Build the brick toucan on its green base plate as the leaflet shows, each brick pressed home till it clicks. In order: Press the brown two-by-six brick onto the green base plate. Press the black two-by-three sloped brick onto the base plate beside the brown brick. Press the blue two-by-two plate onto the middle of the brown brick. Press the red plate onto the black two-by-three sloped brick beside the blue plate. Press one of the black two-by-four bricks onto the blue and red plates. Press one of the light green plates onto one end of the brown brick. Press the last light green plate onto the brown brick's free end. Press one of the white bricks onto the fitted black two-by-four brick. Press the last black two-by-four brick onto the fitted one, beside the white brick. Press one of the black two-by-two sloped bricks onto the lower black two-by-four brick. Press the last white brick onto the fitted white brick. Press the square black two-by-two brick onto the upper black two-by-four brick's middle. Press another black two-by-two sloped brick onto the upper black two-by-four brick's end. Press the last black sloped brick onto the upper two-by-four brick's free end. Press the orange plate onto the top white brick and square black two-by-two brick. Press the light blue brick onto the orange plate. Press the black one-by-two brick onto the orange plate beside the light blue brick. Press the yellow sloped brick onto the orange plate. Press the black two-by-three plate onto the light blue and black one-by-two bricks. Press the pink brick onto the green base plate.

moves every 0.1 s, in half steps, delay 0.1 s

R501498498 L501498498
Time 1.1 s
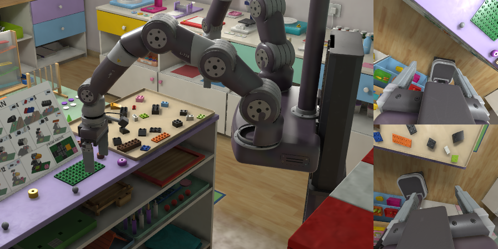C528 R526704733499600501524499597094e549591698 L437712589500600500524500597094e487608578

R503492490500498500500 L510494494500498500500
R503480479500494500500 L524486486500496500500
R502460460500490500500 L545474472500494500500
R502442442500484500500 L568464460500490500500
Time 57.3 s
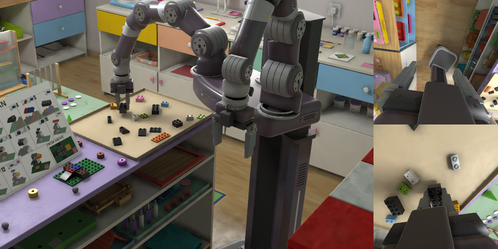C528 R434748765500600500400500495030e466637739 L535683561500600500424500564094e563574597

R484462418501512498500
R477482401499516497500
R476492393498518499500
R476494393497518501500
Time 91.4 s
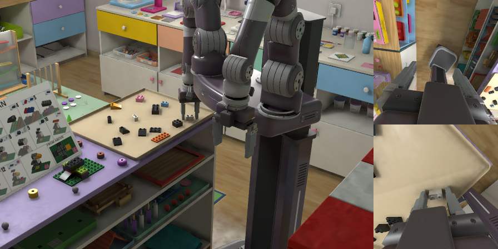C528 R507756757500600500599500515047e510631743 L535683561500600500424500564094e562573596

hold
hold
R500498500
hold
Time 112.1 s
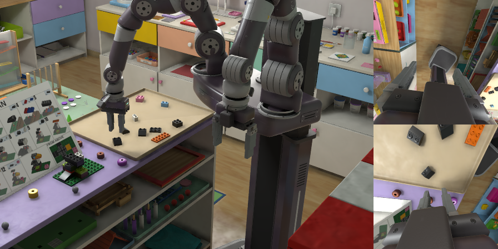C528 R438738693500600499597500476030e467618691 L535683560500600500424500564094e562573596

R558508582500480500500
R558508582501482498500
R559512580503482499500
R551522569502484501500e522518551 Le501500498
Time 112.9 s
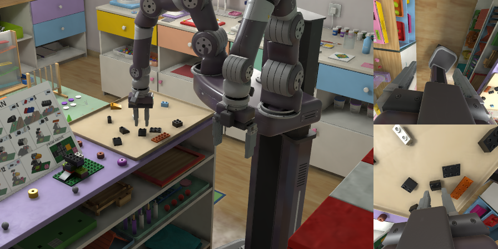C528 R458747720500600499600500499030e474622713 L535683561500600500424500564094e562572596

hold
hold
hold
R501504498500502500500
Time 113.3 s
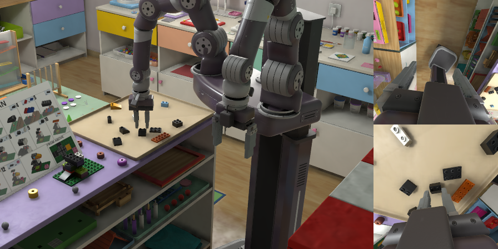C528 R458749721500600500600500499030e474625714 L535683560500600500424500564094e562572596

R501512498
R501514498500502500500
R503514499
hold
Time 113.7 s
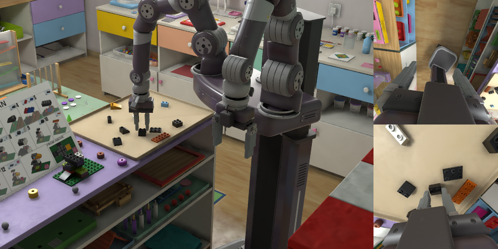C528 R458752721500600500600500498030e473627714 L535683560500600500424500565094e562572596

hold
R500498500
R500498500500500500483
hold
hold
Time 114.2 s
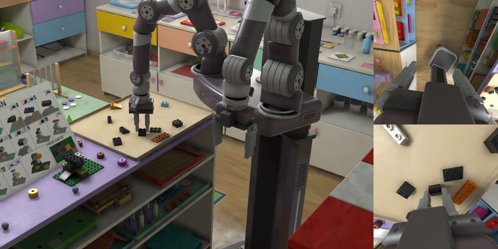C528 R458753721500600500600500498028e472628714 L535683560500600500424500564094e562572596

hold
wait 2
R502476501
R499452497
R491438484500504500500
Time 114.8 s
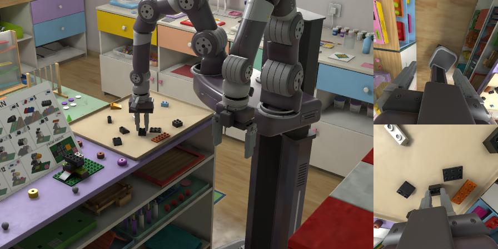C528 R458751721500600500600500498024e473626714 L535683561500600500424500564094e562572596

R480438466500508500500
R461454442500512500500
R446474424498516499500
R442484415498518499500
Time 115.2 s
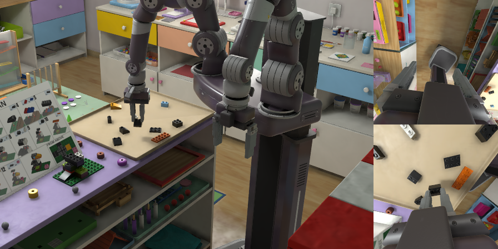C528 R453738714499600501600501492024e474616707 L536683560500600500424500564094e562572596

R440484414500518500500
R443484414499518502500
R443484414497518501500
R442484415497518501500
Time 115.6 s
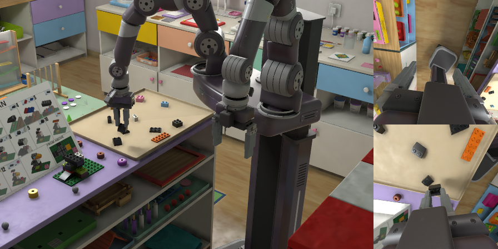C528 R440735695500600501598500479024e470615693 L535683560500600500424500565094e562572596

R442484415499518502500
R443484414500518500500
R442484415498518499500
R442484415497518501500
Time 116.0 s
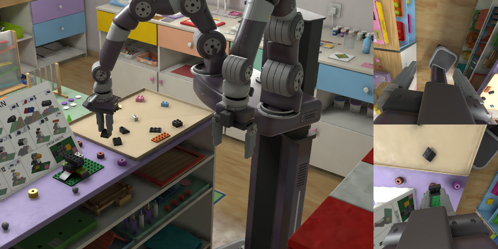C528 R427732676500600501594500465024e465617682 L535683560500600500424500565094e562572596

R442484415499518502500
R443484414499518502500
R443484414499518502500
R442484415499518502500
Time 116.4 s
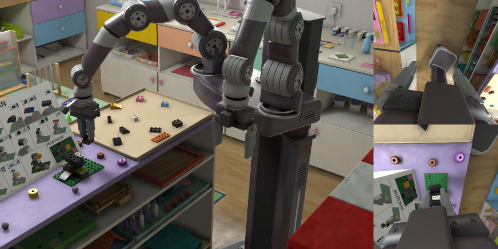C528 R413728658501600500588500453024e461623672 L535683560500600500424500565094e562572596

R444488419499518502500
R456506435499514502500e474546465 Le497500501
R469524453499510502500e476544473
R484536475e482538483 Le497500496
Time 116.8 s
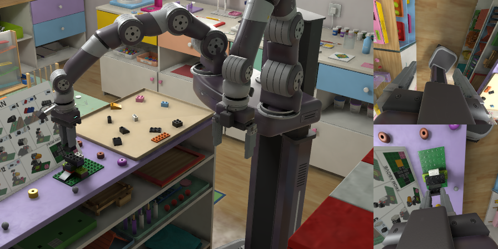C528 R402727641501600501582500442024e455633663 L535683560500600500424500565094e562572596

R497540494
R502536501497500501500
R502528501
R502516501
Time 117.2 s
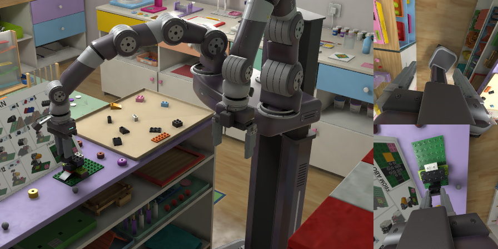C528 R399735637500600500580500440024e452640661 L535683560500600500424500565094e562572596

R502504501
hold
hold
R507502504
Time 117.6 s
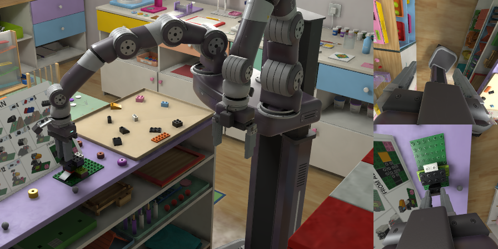C528 R399737637500600499580500440024e452642661 L535683560500600500424500564094e562572596

R508506507499500502500
R506506506
R504504505
R504504502
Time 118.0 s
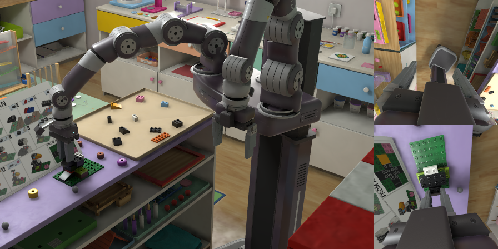C528 R400739638499600499580500440024e452641661 L535683560500600500424500564094e562572596

R504506500
R501502503
R500502504
R499504502
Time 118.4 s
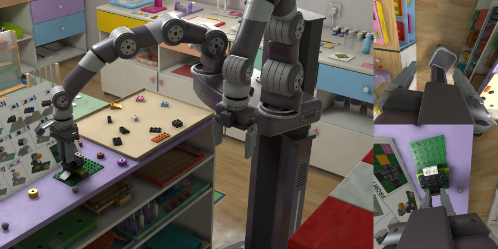C528 R400739639499600499580500440024e452642661 L535683560500600500424500564094e562572596

R502508501
R503510499
R503512499
R503514499
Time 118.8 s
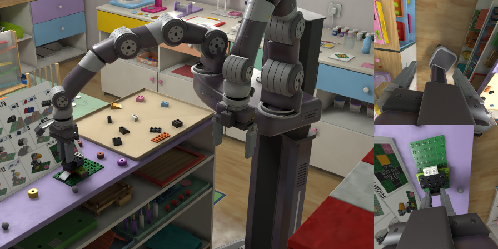C528 R400739639499600499580500440024e452642661 L536683560500600500424500564094e562572596

hold
hold
R502504501
R501498503
R502498501
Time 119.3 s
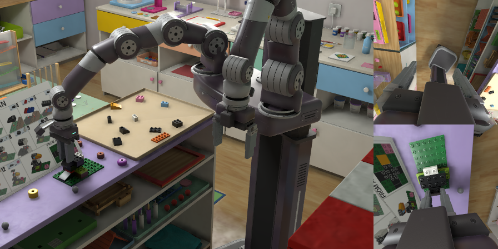C528 R400739639499600499580500440024e452642661 L535683560500600500424500564094e562572595

R501500498
R500498500
R498498504
R503498504
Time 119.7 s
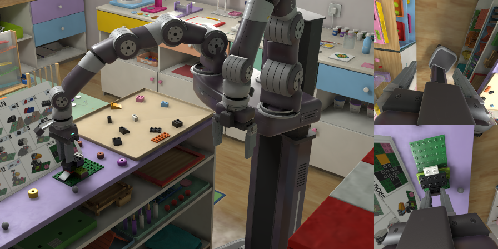C528 R400739638499600499580500440024e452642661 L535683560500600500424500564094e562572596

R506498501
hold
R501498498
R500500500
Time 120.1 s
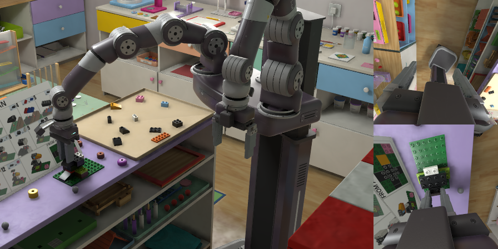C528 R400739639499600499580500440024e452642661 L535683560500600500424500564094e562572596

R502504501
R501508503
R501508503
R502508501
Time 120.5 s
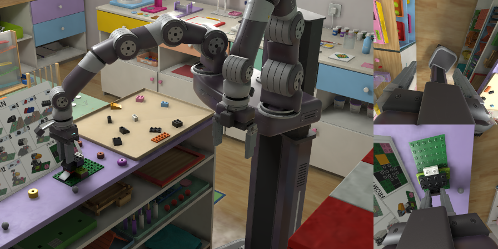C528 R400740638499600499580500440024e452643661 L535683560500600500424500564094e562572596

hold
hold
R502500501
R501496503499500502510
R501494503499500502508
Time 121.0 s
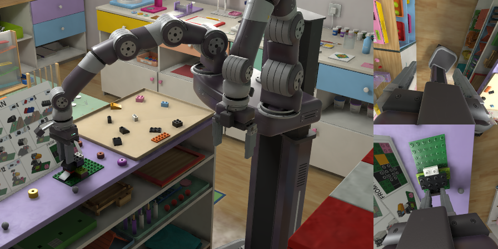C528 R400740638499600499580500440027e452643661 L535683560500600500424500564094e562572596

R504492502500500500500
R504474502
R504454505
R513450530500504500500
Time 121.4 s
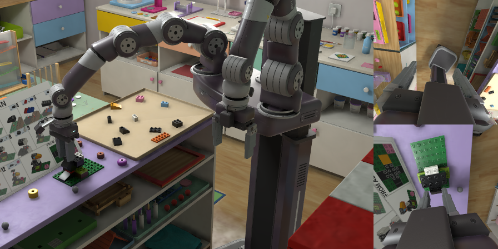C528 R400736639499600499580500440032e452640662 L535683560500600500424500564094e562572596

R526460560501506498500
R536480584501508498500
R542500598501512498500
R543510601503512499500
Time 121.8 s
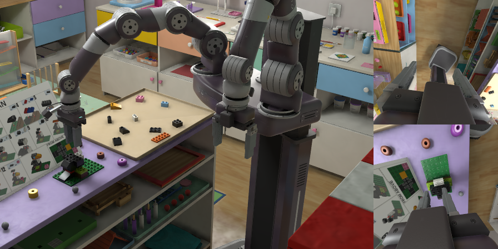C528 R406730653499600499577500436032e455627668 L535683560500600500424500565094e562572596

R543510601503512499515
R543510601501512498500
R544510602501512498500
R545510600501512498500
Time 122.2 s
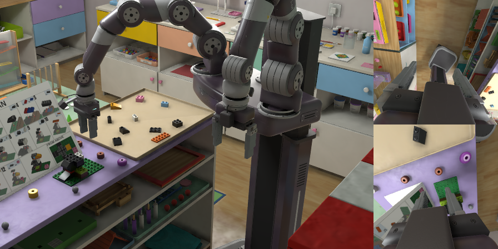C528 R415733675500600499571500429047e456621680 L535683560500600500424500564094e562572596

R544508599501510498500
R543508601503510499500
R543510601502512501500
R544510599500512500500
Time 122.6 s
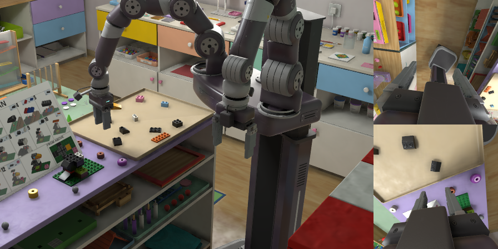C528 R424735697500600499565500424047e458618694 L535683560500600500424500564094e562572596

R543510601501512498500
R543510601503512499500
R541510600502512501500
R544510599502512501500
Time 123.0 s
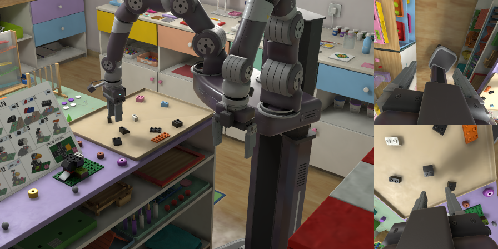C528 R433738719500600499557500418047e462618709 L535683560500600500424500564094e562572595

R544510599503512499500
R544510599501510498500
R542512598500510500500
R536522588502510501500
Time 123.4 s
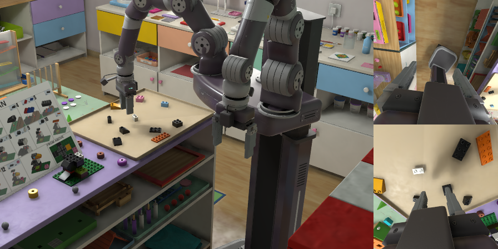C528 R443740741500600499550499414047e467620724 L535683560500600500424500565094e562572595

R530530574503508499500
R521536546503506499500
R510536519
R503522506
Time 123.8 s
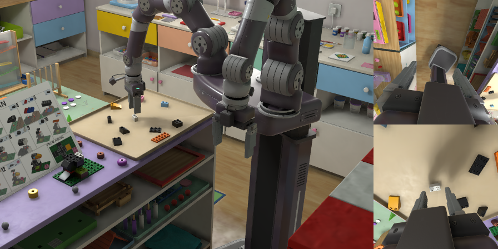C528 R448747754500600499545499411047e471626735 L535683561500600500424500564094e562572595

hold
R501498498
hold
hold
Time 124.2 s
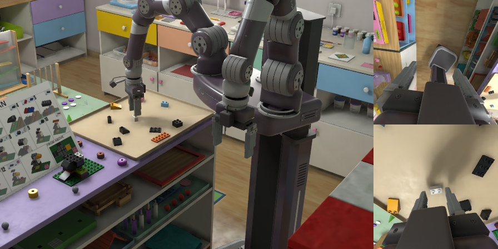C528 R448749754500600500545500411047e471629736 L535683561500600500424500564094e562572595

hold
hold
R502498496
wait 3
R500512500500502500500
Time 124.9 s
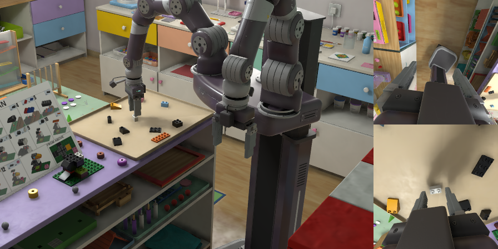C528 R448749754500600500545500411047e470629735 L535683561500600500424500564094e562572595

R500524500500504500500
R500528500
R500524500
R501514498
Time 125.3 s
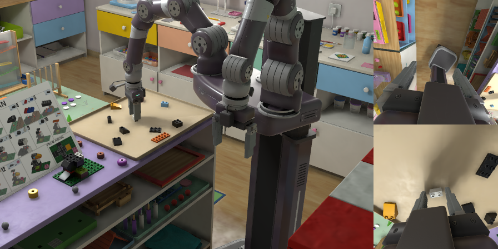C528 R448754754500600500544500410047e469633736 L535683561500600500424500565094e562572595

hold
hold
R503498499500500500472
hold
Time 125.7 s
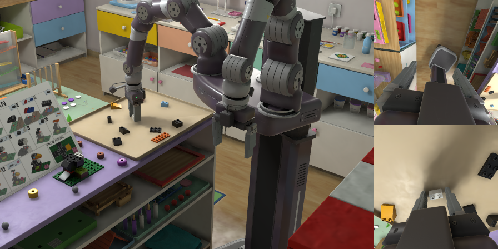C528 R448756754500600500544500410047e469635736 L535683561500600500424500564094e562572595

hold
hold
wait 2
R501474498
R500450496
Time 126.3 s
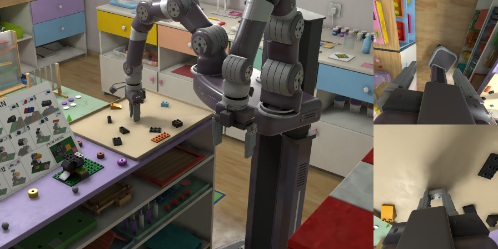C528 R448755754500600500544500410030e469635736 L535683561500600500424500564094e562572595

R493438476500496500500
R484438450500494500500
R473454424500490500500
R467474407498488499500
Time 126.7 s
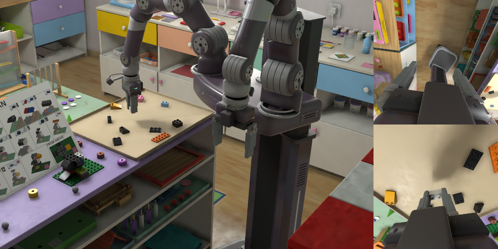C528 R445742747499600501547501412030e469624731 L535683561500600500424500564094e562572595

R464484400498486499500
R465484398498486499500
R465484398497488501500
R466484397497488501500
